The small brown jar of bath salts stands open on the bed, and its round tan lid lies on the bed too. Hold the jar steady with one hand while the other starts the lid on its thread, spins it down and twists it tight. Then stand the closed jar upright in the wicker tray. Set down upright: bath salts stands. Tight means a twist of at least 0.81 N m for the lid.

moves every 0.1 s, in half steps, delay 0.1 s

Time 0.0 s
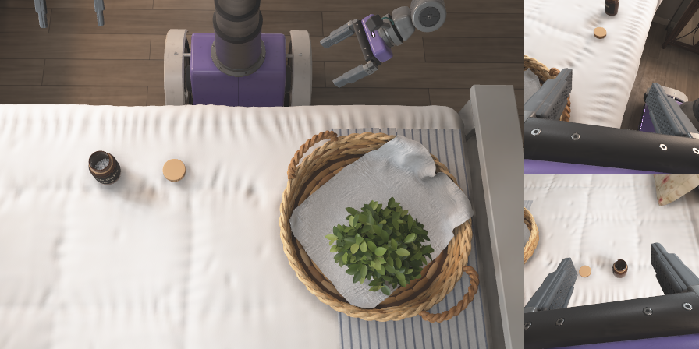C571 R418737402504558419402487486094e428667515 L548777406420557479477505597094e583689468

hold
R500508498 L491506497
R499520496498500500500 L481512493500498500500
R497524494498500498500 L474516490
R497526496e460514495 L474516490500498500500
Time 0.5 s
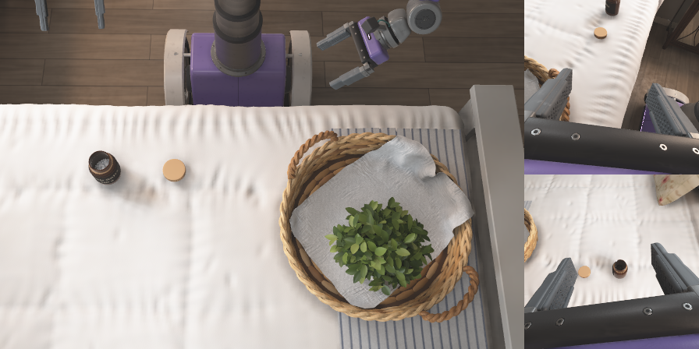C571 R418739402504558418402487486094e425668514 L546779405421557478477505597094e583689467

R500526498500500500500e479506487 L478514492
R502526498e506496477 L481514493500498500500
R497524496 L481514493500496500500
R497522494498500500500 L478514492
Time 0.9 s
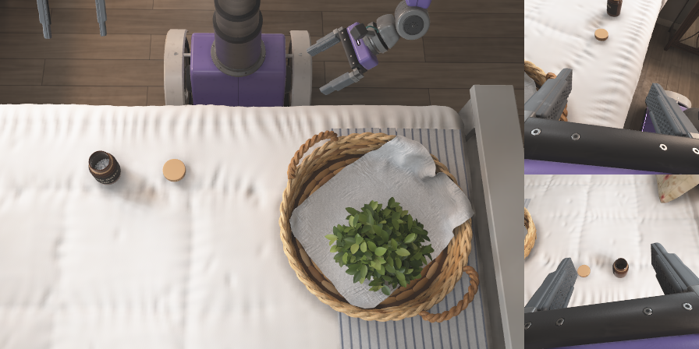C571 R417745401504558418402488486094e421669511 L541782403421557477475505597094e583691464

R497522494498500498500 L478512492502498500500
R497528494498500498500 L474516490502498500500
R498554490496500499500 L452532482500494498500
R495582485493502497500 L426550473502488498500
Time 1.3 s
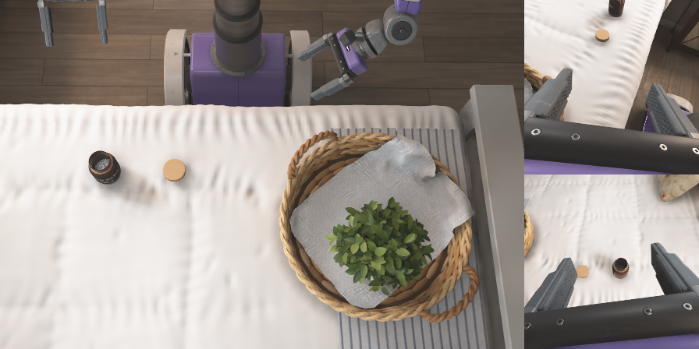C571 R417750400505556418402488486094e422669505 L536785402421557476474504596094e582692461

R491596481491502496500 L413558467502484500500
R491598481489502496500 L412558463502482498500
R493598483487502494500 L414558465502478498500
R493594483487502494500 L417554466502476498500
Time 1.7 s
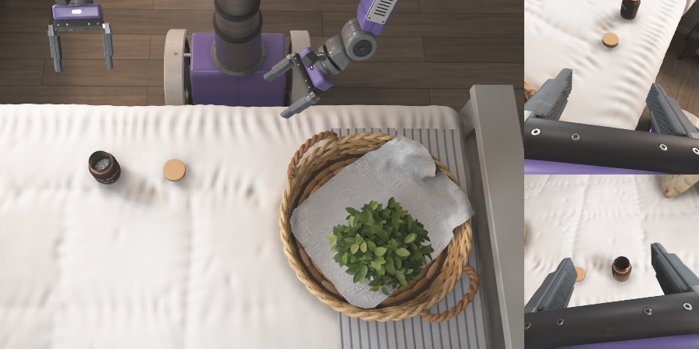C571 R416772396506550414401491488094e416675484 L516798394426558467462503592094e581701452

R493578485489502494500 L430548474504478497500e505566462
R496562489489502496500 L443538480504482499500e468534459
R496556491489502496500 L450534481504484499500e431506454
R494566489489502494500 L442540474502480498500e401500449
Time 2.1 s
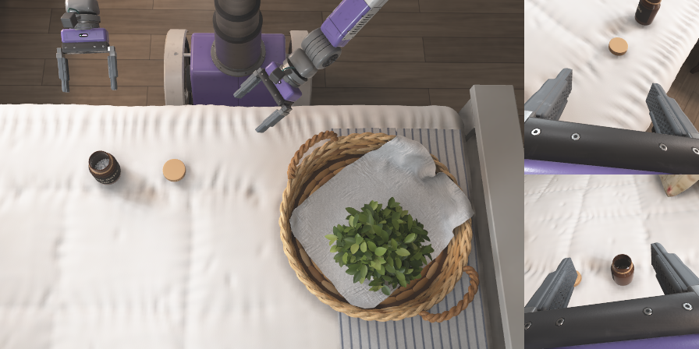C571 R414788393506542410401493490094e409689464 L501808389432560459449501586094e579713443

R493582483487502494500 L429550468502478498500e378510445
R493594481487500494500 L419558466503476495500e373522450
R493596483489500494500 L416556464504478497500e375534460
R493596485491502496500 L415556467502480498500e383542470
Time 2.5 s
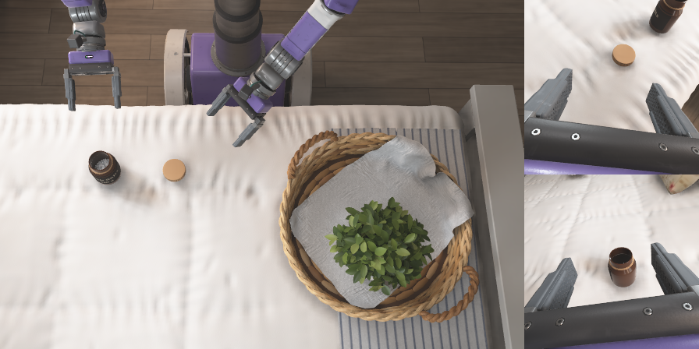C571 R413807389507533406400497491094e403709451 L485819382440563450436500577094e555716431

R493596485491502497500 L415558469502484498500e379546481
R493594483493502497500 L417558468502486498500e371542495
R491590485495502497500 L417554470502488500500e375548504
R494572489 L433542476e401540512
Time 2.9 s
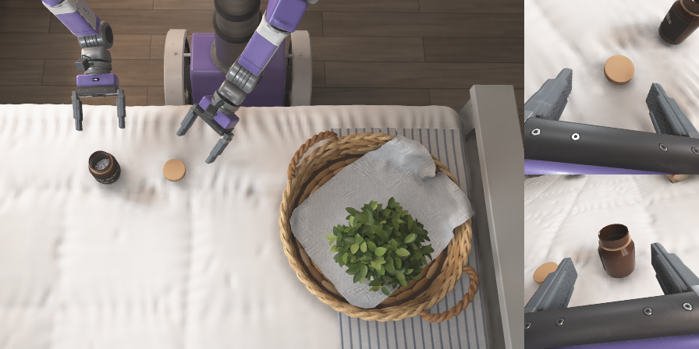C571 R411827385507527404400499493094e399734444 L467832375447564445428500570094e529726427

R497548494498500498500 L456528484500496500500e427530513
R499524496 L478514490500496500500
L491504497
R500502500
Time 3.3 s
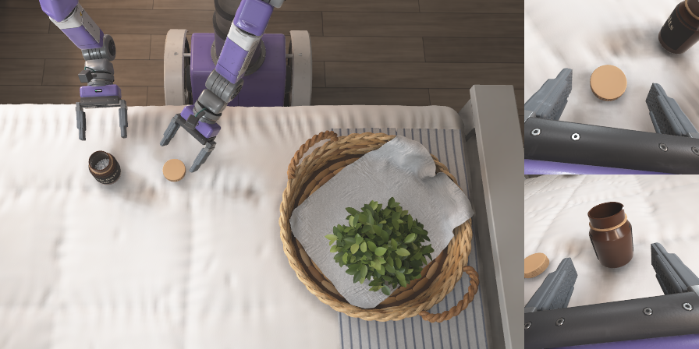C571 R410836384507526404400500493094e399747443 L458837372448564443426500567094e513733429

L500500500
L500500500500500500492
R501502494 L497506496
R501504484 L495514493
R503508469 L490524488
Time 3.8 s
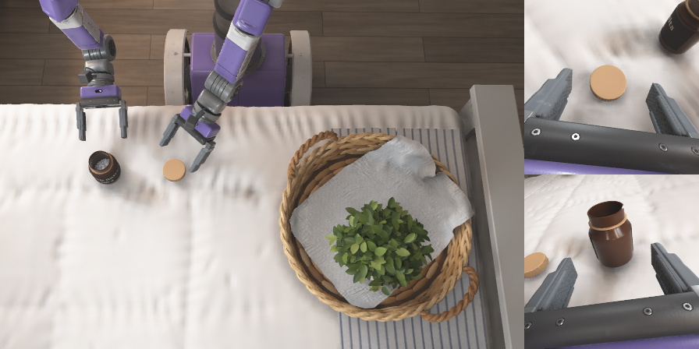C571 R410837384507526404400500493094e399747443 L458838372449564443426500567094e512733429

R504512453 L484532480
R504516442 L482534481
R503518440 L485530482
R505516446 L490524488
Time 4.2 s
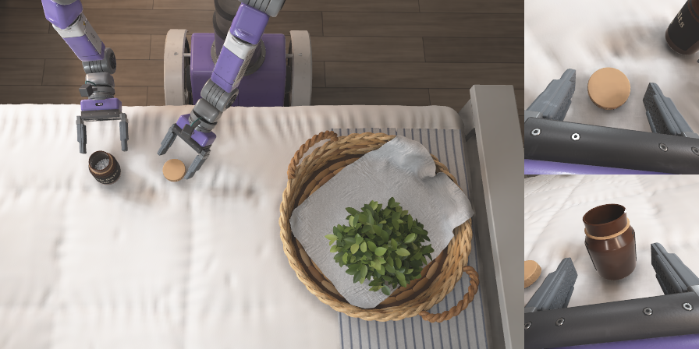C571 R411839376507526404400500493094e402750441 L456843369449564443426500567086e511741429

R504514455 L492518491
R501510463 L495510495
R501508473
R501504486
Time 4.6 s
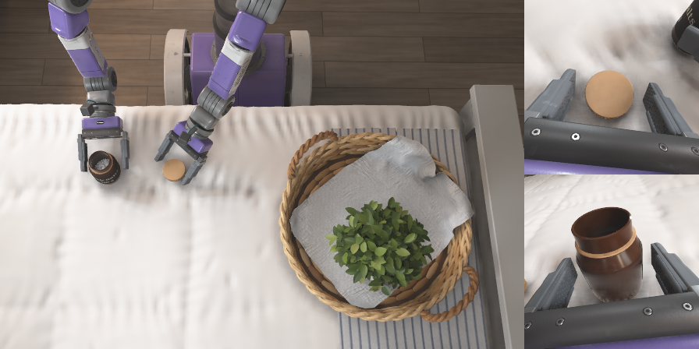C571 R412843364507526404400500493094e406755439 L453848366449564443426500567086e510747429

R501502496
hold
R500500500500500500460 L500500500500500500460
R500500500500500500460 L500500500500500500460
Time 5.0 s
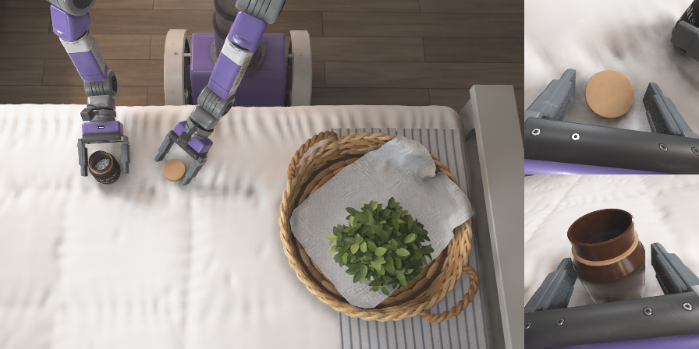C571 R412843362507526404400500493094e407756438 L453848366449564443426500567086e510747429

R500500500500500500460 L500500500500500500460
L500500500500500500466
R500500500500500500466
hold
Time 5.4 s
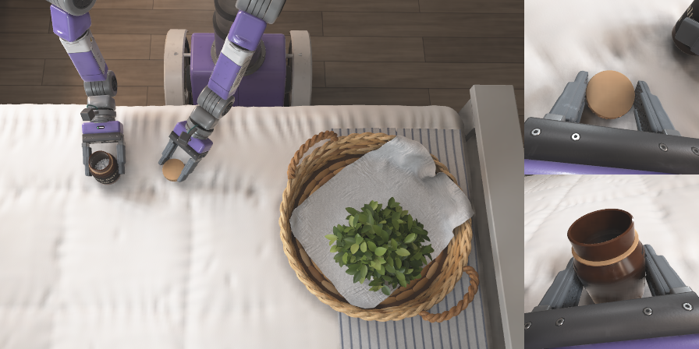C571 R412843362507526404400500493071e407756438 L453848366449564443426500567058e510747429

hold
hold
R502488502500498500500 L502490502
R509474504500496500500 L503476504500502500500
R534468510498490500500 L503452506
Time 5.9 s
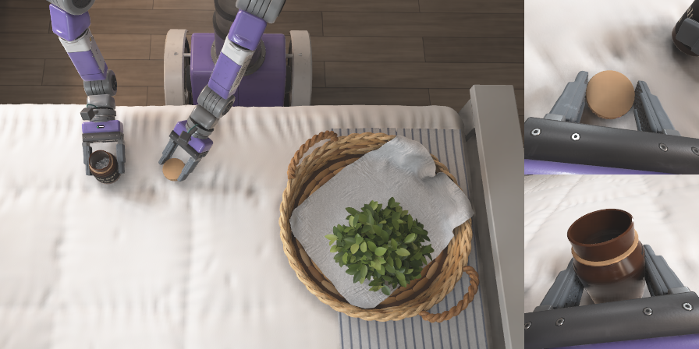C571 R412843362507526404400500493071e406755438 L453848366449564443426500567058e510746429

R563472521500486500500 L504432509500504500500e497430505
R585484529500482500500 L509420517500504500500
R595494532498478500500 L515416526500506500500e507406515
R602504534498472500500 L523422538500506500500e509410519
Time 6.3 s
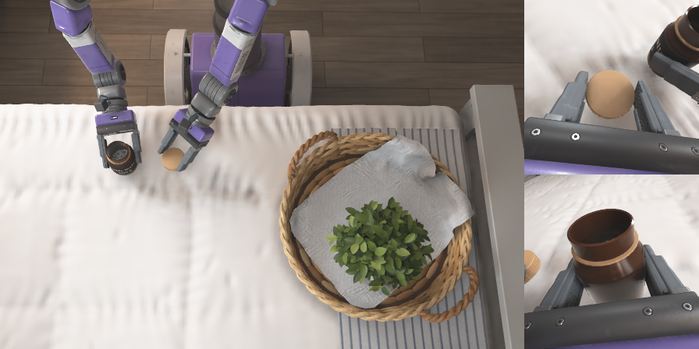C571 R427837367518526405402500481071e408749437 L455832369447564445428500569058e511732430

R604506536500468500500 L527432548500506500500e514416522
R602506538500466500500 L532450553500504500500
R602506538500466500500e535504481 L534470555500504500500
R594508536500470500500e534508484 L528488544
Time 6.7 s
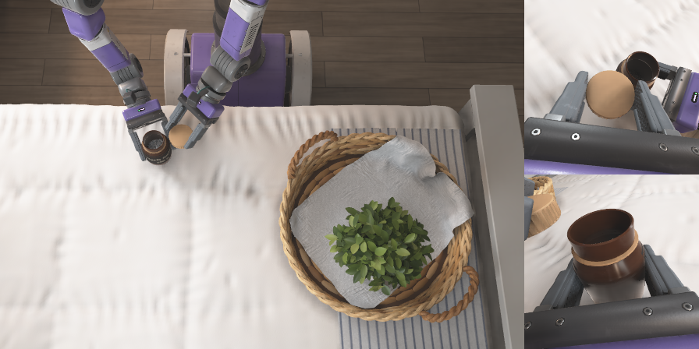C571 R449838375540526412409500458071e413750434 L461818380445564446430500572058e513714434

R583508532500474500500e530510486 L517500527500502500500
R567510524500480500500 L506504511
R553512521500484500500
R533514512500490500500
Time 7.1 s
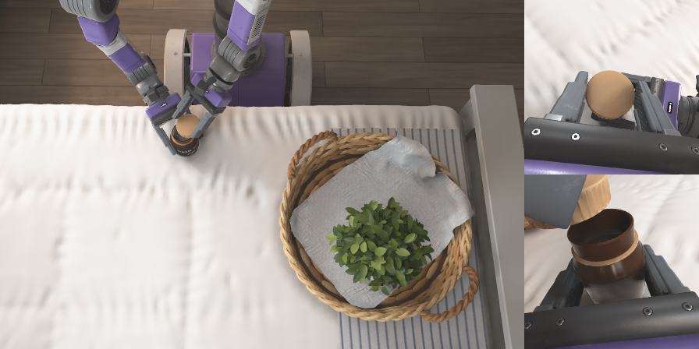C571 R466841382555526421418500443071e420751431 L465818385444564447431500573058e515710435

R515514505500494500500 L500500500
R505510503
hold
R500502500
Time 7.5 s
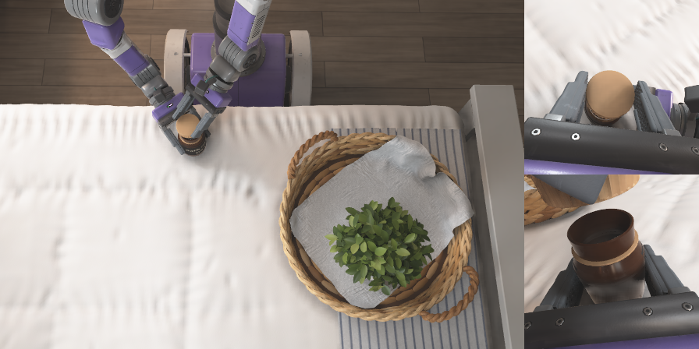C571 R469843383558526423420500440071e421754430 L465818385444564447431500573058e515710435

hold
hold
L502512500
L502524502
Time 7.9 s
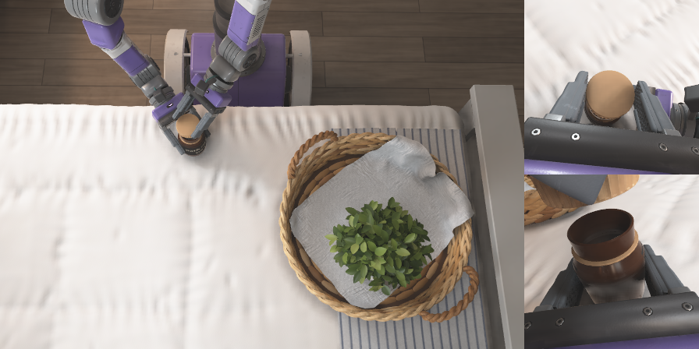C571 R469843383558526423420500440071e421754430 L465818385444564447431500573058e515711435

L502528502
L502526502
L502522500
L500518500
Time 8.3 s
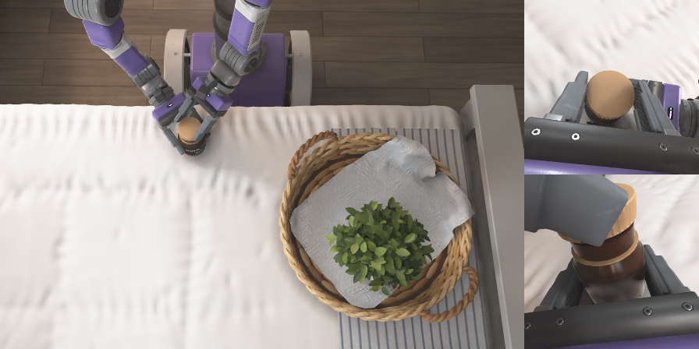C571 R469843383558526423420500440071e421754430 L465824385444564447431500573058e514715434

L500514498
L500514500
hold
hold
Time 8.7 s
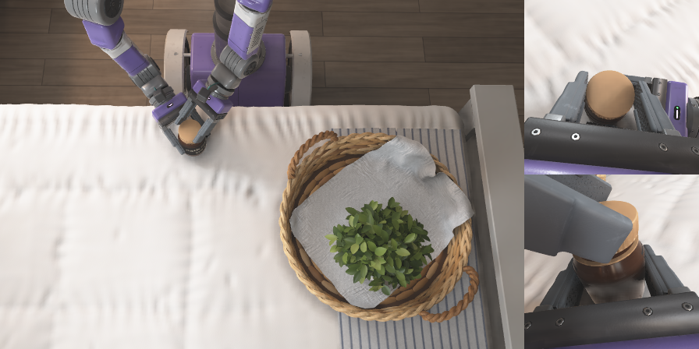C571 R469843383558526423420500440071e421754430 L465827385444564447431500573058e513718433

L500504500502500500516
hold
hold
hold
L500502500
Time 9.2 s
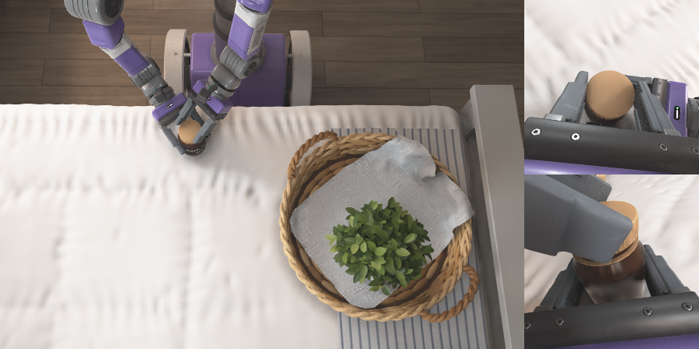C571 R469843383558526423420500440071e421754430 L465827385444564447431500573058e513718433

hold
hold
L500500500505500495500
L502502502512498488500
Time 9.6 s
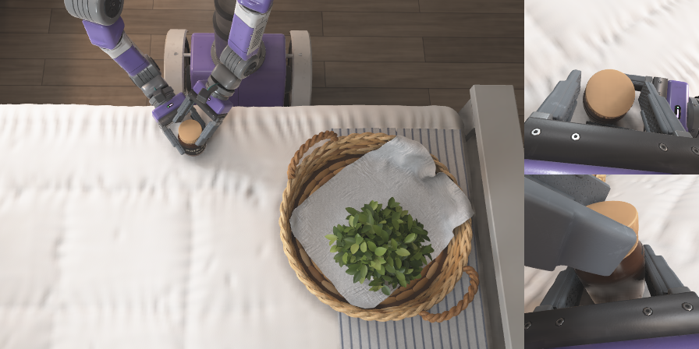C571 R469843383558526423420500440071e421754430 L465828385445565448431500573074e513718433

L502504502521494480500e477476518
L502506502526494477500e469476522
L500506502528494475500
L502506502530492474500
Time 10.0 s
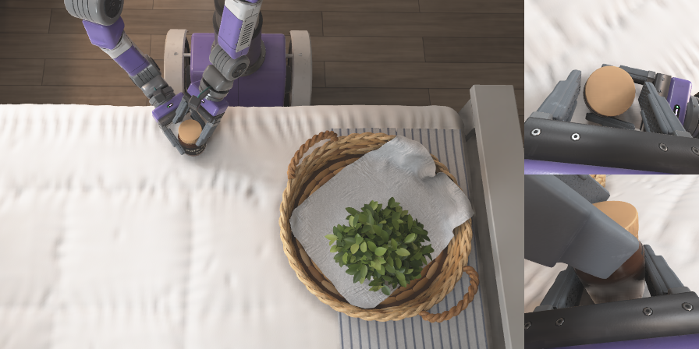C571 R469843383558526423420500440071e421754430 L465829385457580458429498570074e509714436

L500506500530492474500
L502504500528492473500e523518484
L502504502528492473500
L504502499528492475500
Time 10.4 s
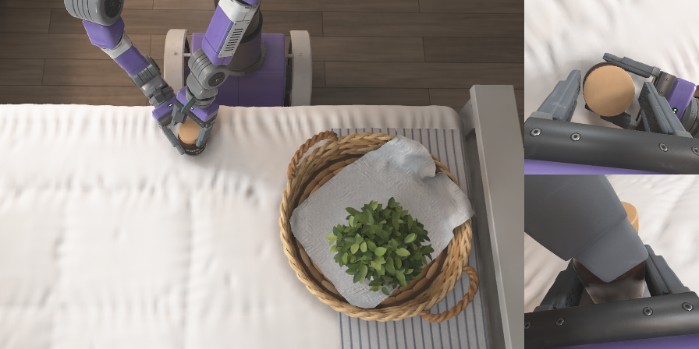C571 R469843383558526423420500440071e421754430 L465830385476594474424498565074e512715434

L505502505530494474500
L505502505528494475500e492550487
L503502506523494480500
L505502505518492485500e493540493
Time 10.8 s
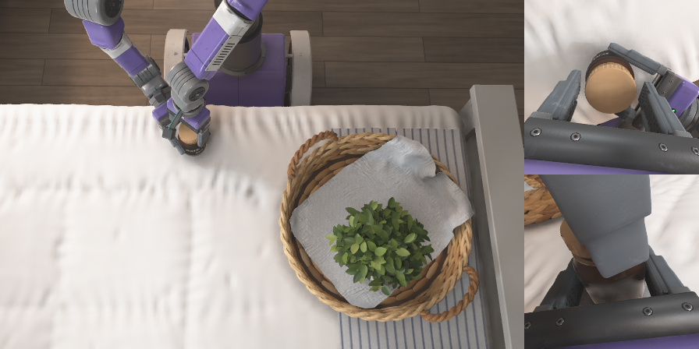C571 R469843383558526423420500440071e421754430 L466830386495600494421499561074e513725431

L503500504511472492500
L502500500504444497500e500510498
L500500500500418500500
L500502500500400500500e500498502
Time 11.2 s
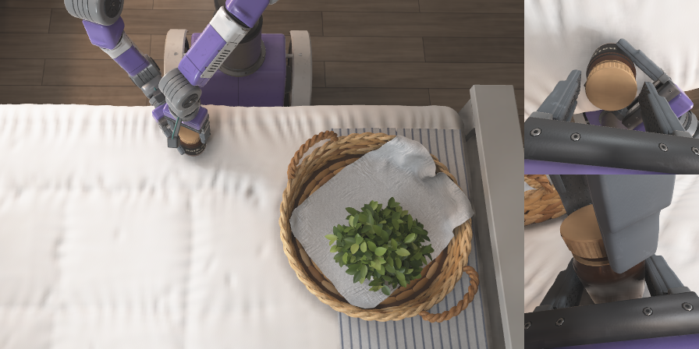C571 R469843383558526423420500440071e421754430 L466830386500600500406500535074e512730430

L500500500500392500500e503506495
L500500500500390500500
L500500500500390500500e500502498
L498500500500394500500
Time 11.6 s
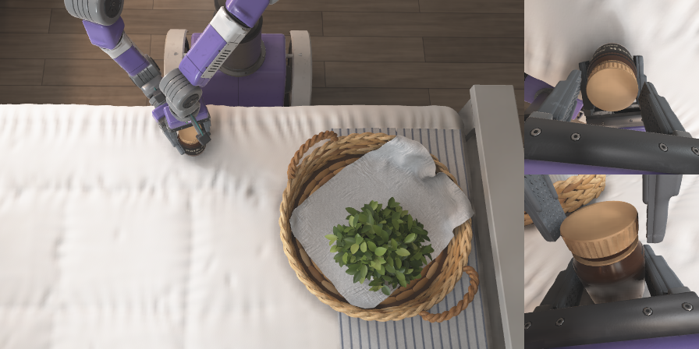C571 R469843383558526423420500440071e421754430 L466830386500600500410500457074e512730430

L502502500500408500500e500502498
L500500500500430500500
L502500500500460500500
L500500500
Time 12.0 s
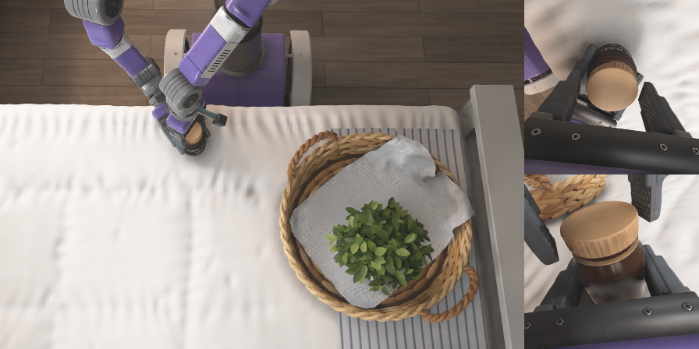C571 R469843383558526423420500440071e421754430 L467830387500600500451500413074e512730430

hold
L498500500500500500470
hold
hold
hold
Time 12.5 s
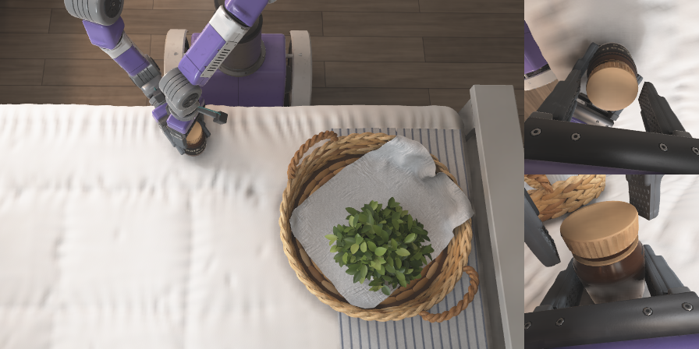C571 R469843383558526423420500440071e421754430 L466830387500600500454500411074e511730430

hold
hold
L500500500500504500500
L500500500500520500500
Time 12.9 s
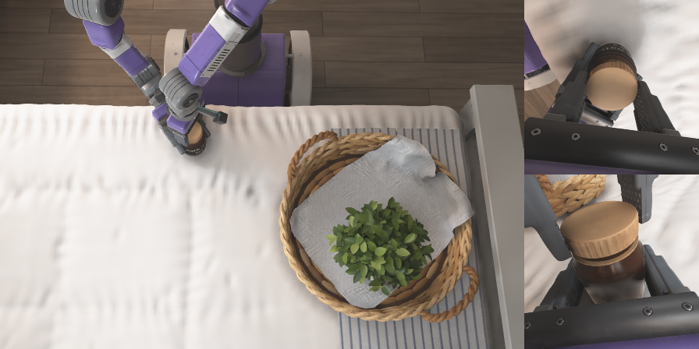C571 R469843383558526423420500440071e421754430 L466830386500600500453500412058e511730430

L500502500502540500500
L500502500500568500500
L500502500500594500500
L500502500500606500500
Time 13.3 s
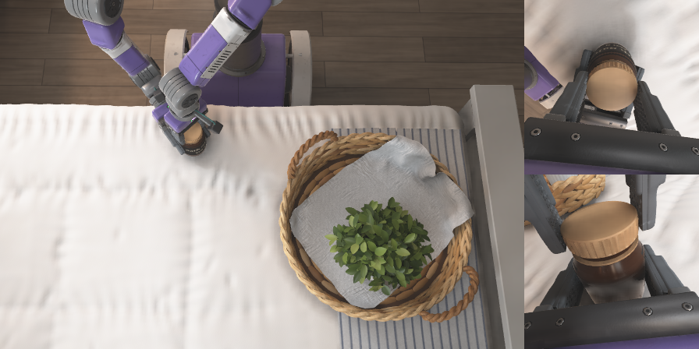C571 R469843383558526423420500440071e421754430 L466830387500600500423500436057e513731429

L500502500500608500500
L500500500500608500500
L500500500500608500500
L500500500500608500500
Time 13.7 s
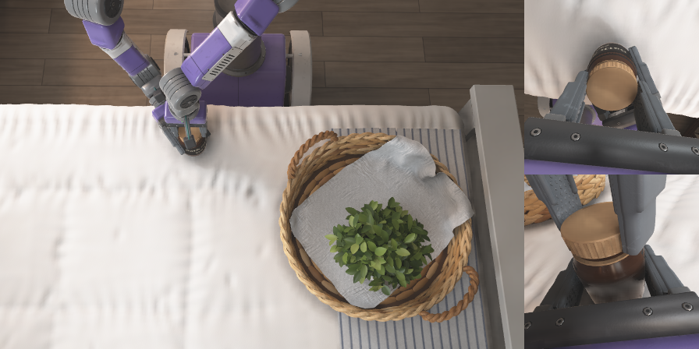C571 R469843383558526423420500440071e421754430 L467830387500600500401500511057e517734428

L500500500500608500500
L500500500500608500500
L500500500500608500500
L498500500502608500500e502512498
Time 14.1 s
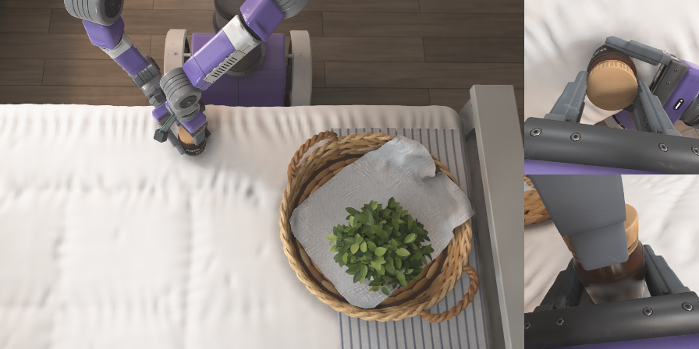C571 R469843383558526423420500440071e421754430 L467830387500600500432500573057e520737427

L498500500502608500500
L498500500500610500500
L498500500500610500500
L498500500502608500500
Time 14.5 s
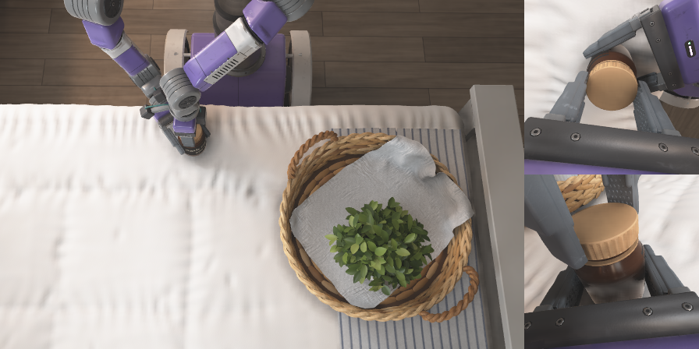C571 R469843383558526423420500440071e421754430 L467830386500600500506500600057e521739426

L498500500502608500500
L500500500502608502500
L500500502502608502500
L498500502500610500500
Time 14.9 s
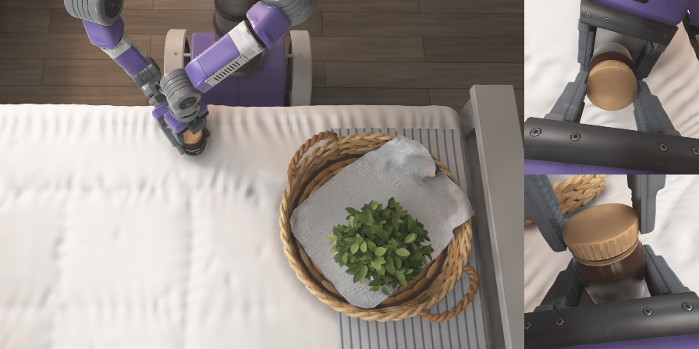C571 R469843383558526423420500440071e421754430 L467830386500600500582500557057e523742426

L498500502500606500500
L500500502502592500500
L500500502502578500500
L500500502502568500500
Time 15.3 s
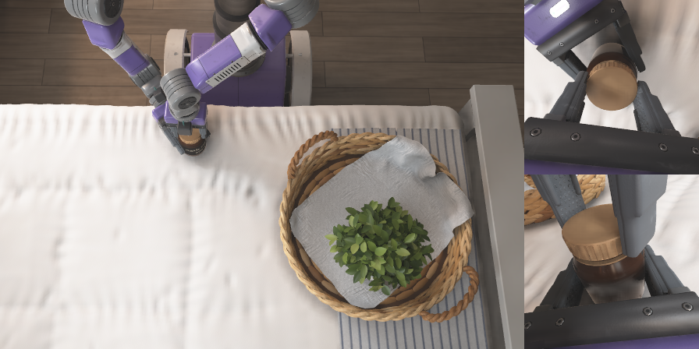C571 R469843383558526423420500440070e421754430 L467830386500600500599500488057e524744425

L500500502500562500500
L499500504500554500500
L499500504500546500500
L501500504502532500500
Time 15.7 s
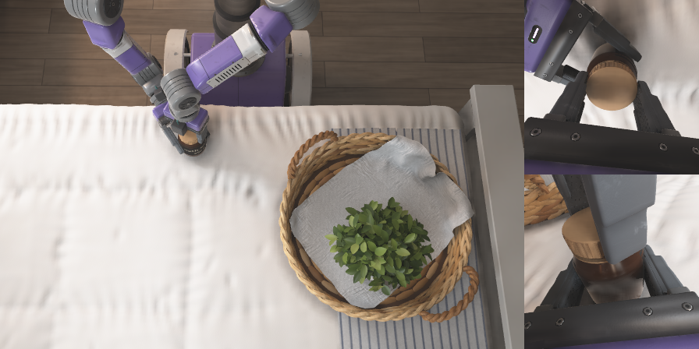C571 R469843383555526421418500443070e421755431 L466831386500600500588500452058e525745425

hold
hold
R504500499500490500524 L499500504500508500522
hold
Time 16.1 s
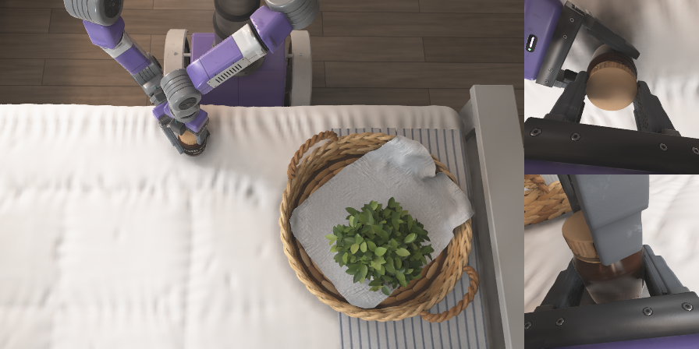C571 R469843383556526421418500442070e421755431 L467831386500600500584500446057e525746425

hold
hold
hold
hold
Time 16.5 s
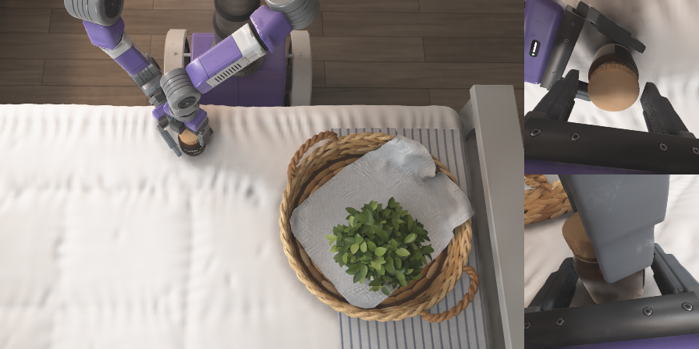C571 R469843383558526422420500440089e421755430 L466831387500600500583500444079e525746425

R498500500 L502500500500498500500
R492498510500500500500 L502500500500476500500
R480494526 L502500498500450500500
R464490547 L500500500500422500500
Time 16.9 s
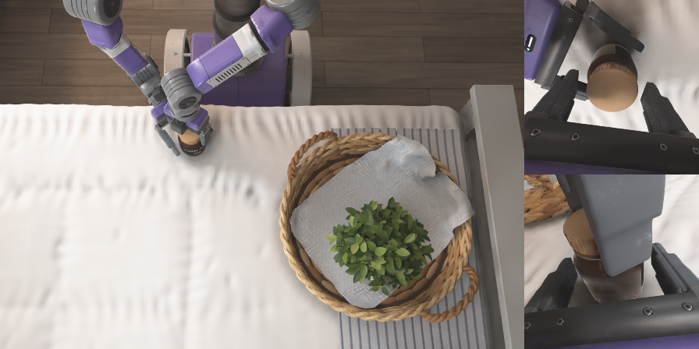C571 R468843385559526423420500439094e421754431 L467831387500600500589500454079e525745425

R444484563 L500500500500400500500
R427476560 L498500500500392500500
R415468546 L498498500500390500500
R408462531e458456524 L500500500500390500500e490486502
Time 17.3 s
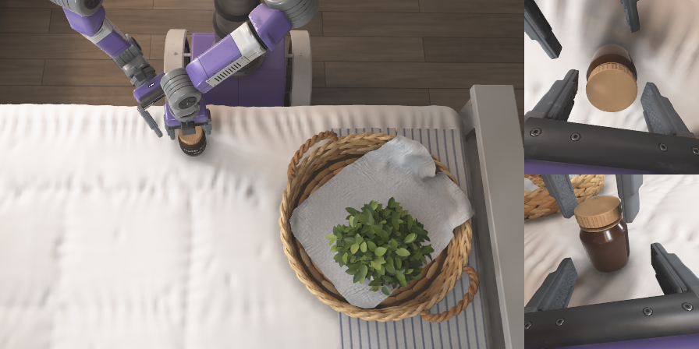C571 R455839397558526423420500440094e412750434 L466831387500600500597500525079e524744425

R406458519e465454523 L500500500500390500500
R409460514 L500500500500390500500
R415464513 L500500500500390500500
R435472510 L500500500500390500500
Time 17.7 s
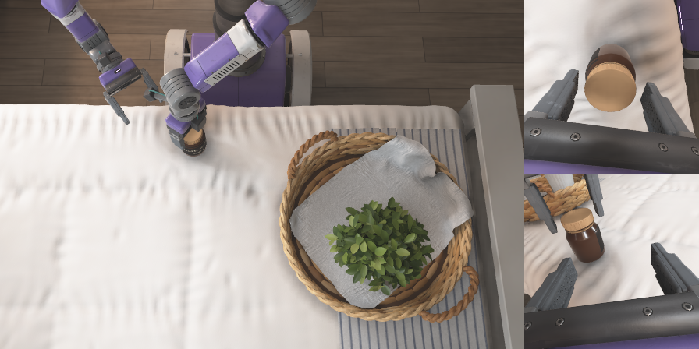C571 R435830401558526423420500439094e403741440 L466830387500600500547500588079e523741426

R458482506 L502500500500394500500
R482492501 L502500500500412500500
L500500500500434500500
L498500498499462504500
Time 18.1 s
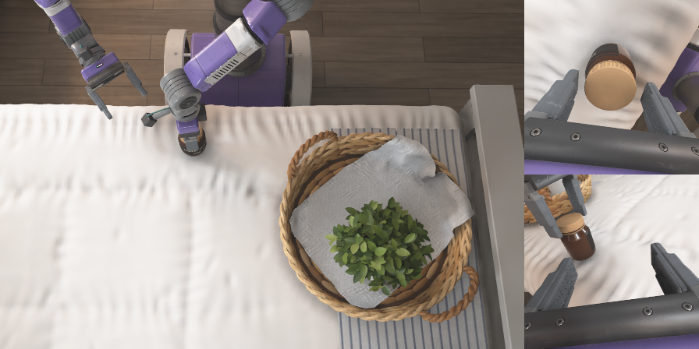C571 R427827402559526423420500439094e400737443 L467830387500600500478500597079e521739426

R500500500 L498500498496484509500
L498500498489492518500
L495500497486490525500e542470496
L497500496483488530500
